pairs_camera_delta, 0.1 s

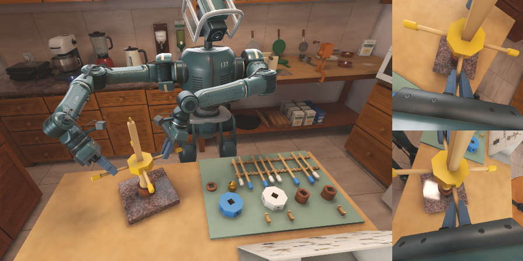R -272 131 665, 59 70 39, 41 15 -90, 9. L -112 85 729, -40 86 33, -46 -50 74, 9. Base. Camera 655, -3 -83 -56

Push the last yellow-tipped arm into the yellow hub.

R: position x=+4 y=-1 z=+2 rotation rx=+0.3 ry=-0.2 rz=-0.7 grip=-9 | L: position x=-3 y=+0 z=-1 rotation rx=-0.4 ry=-0.3 rz=+0.4 grip=-9 | base forward=+0 left=+0 turn_left=+0.0
